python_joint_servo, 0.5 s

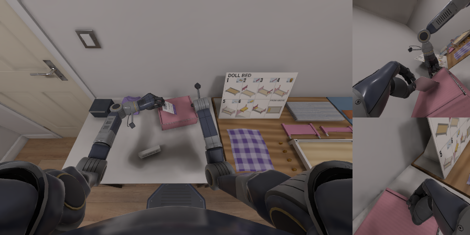R joints -22 25 12 75 -20 -65 96, 617 -112 862, 44 48 -75, 39 -86 -32, 0, tips 21 44 80, 18 43 123, 6 44 74, -10 40 66, -22 39 60. L joints 39 33 -49 58 117 -67 -110, 566 85 934, 40 -69 -60, -8 63 -78, 0, tips 16 -42 122, 23 -56 125, 6 -57 123, -10 -43 56, -22 -42 51. Torso joints 639. Base. Head 0 56. Camera 103 2 1488, 56 0 -83, 0 -100 0
right.servo_j([-0.379, 0.431, 0.210, 1.314, -0.347, -1.137, 1.674])
right.gripper.move(0.000)
right.move_thumb(0.021, 0.044, 0.080)
right.move_index(0.018, 0.043, 0.123)
right.move_middle(0.006, 0.044, 0.074)
right.move_ring(-0.010, 0.040, 0.066)
right.move_little(-0.022, 0.039, 0.060)
left.servo_j([0.685, 0.573, -0.858, 1.012, 2.044, -1.178, -1.921])
left.gripper.move(0.000)
left.move_thumb(0.016, -0.042, 0.122)
left.move_index(0.023, -0.056, 0.125)
left.move_middle(0.006, -0.057, 0.123)
left.move_ring(-0.010, -0.043, 0.056)
left.move_little(-0.022, -0.042, 0.051)
torso.move(0.639)
base.move(0.000, 0.000, 0.000)
head.move(0.000, 0.978)

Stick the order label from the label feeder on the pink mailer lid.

right.servo_j([-0.377, 0.429, 0.211, 1.301, -0.348, -1.135, 1.673])
right.move_thumb(0.021, 0.044, 0.081)
right.move_index(0.014, 0.060, 0.127)
right.move_middle(0.006, 0.043, 0.075)
left.servo_j([0.659, 0.592, -0.853, 1.056, 2.032, -1.137, -1.860])
left.move_thumb(0.016, -0.044, 0.121)
left.move_index(0.023, -0.054, 0.124)
left.move_middle(0.006, -0.056, 0.123)
left.move_little(-0.021, -0.041, 0.052)
